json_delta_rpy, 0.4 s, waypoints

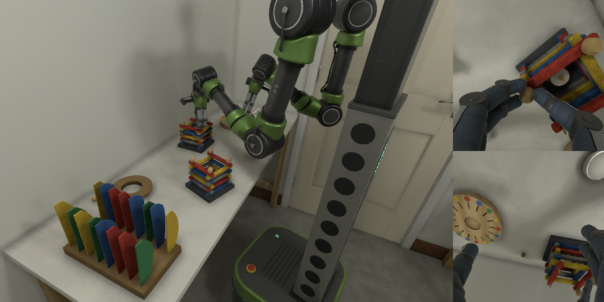R 411 -96 972, 30 0 -95, -45 88 -14, 125, tips 0 -72 145, 12 71 146, -12 70 146. L 513 120 915, 0 0 -100, 86 -51 0, 10, tips 0 14 146, 12 -11 147, -12 -14 147. Base. Camera -204 877 1381, 52 -70 -50, -78 -62 5

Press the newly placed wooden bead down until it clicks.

{"right": {"position": {"x": -0.2, "y": 0.0, "z": 0.0}, "thumb": {"thumb_x": 0.0, "thumb_y": -0.4, "thumb_z": 0.1}, "index": {"index_x": 0.0, "index_y": -0.4, "index_z": -0.3}, "middle": {"middle_x": 0.0, "middle_y": 0.1, "middle_z": -0.1}}, "left": {"position": {"x": 0.2, "y": -0.4, "z": 5.6}, "grip": 0.00, "thumb": {"thumb_x": 0.0, "thumb_y": -3.0, "thumb_z": -1.0}, "index": {"index_x": 0.0, "index_y": 2.0, "index_z": 0.0}, "middle": {"middle_x": 0.0, "middle_y": 3.0, "middle_z": -1.0}}, "base": {"forward": 0.1, "left": 0.0, "turn_left": 0.0}}
